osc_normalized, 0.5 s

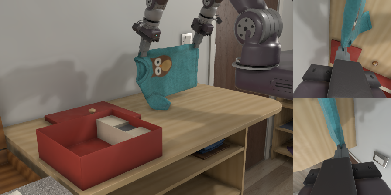R 607 -179 255, 40 0 -92, 92 -1 40, 4. L 608 156 254, 39 0 -92, -92 0 -39, 4. Base. Camera -439 1037 456, 73 -62 -28, -65 -76 -2

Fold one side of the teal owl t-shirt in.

[0.088, -0.001, 0.426, 0.002, -0.209, 0.000, 0.98, 0.090, -0.002, 0.429, -0.005, -0.205, -0.003, 0.96, 0.000, 0.000, 0.000]
